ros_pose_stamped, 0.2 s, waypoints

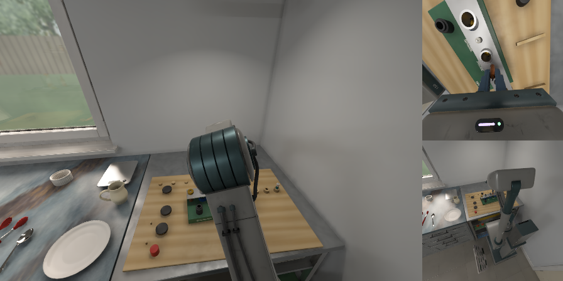R 541 -12 1035, 1 -1 -100, 96 -28 1, 11. Base. Camera 14 137 1539, 87 -13 -48, -14 -99 0
pose: {position: {x: 0.5412, y: -0.0118, z: 1.0353}, orientation: {x: 0.800, y: 0.600, z: 0.000, w: 0.005}}
gripper: {position: 0.0107}
base: {forward: 0.0000, left: 0.0000, turn_left: 0.000}

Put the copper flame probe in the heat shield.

pose: {position: {x: 0.5403, y: -0.0116, z: 1.0112}, orientation: {x: 0.800, y: 0.600, z: 0.000, w: 0.005}}
gripper: {position: 0.0000}
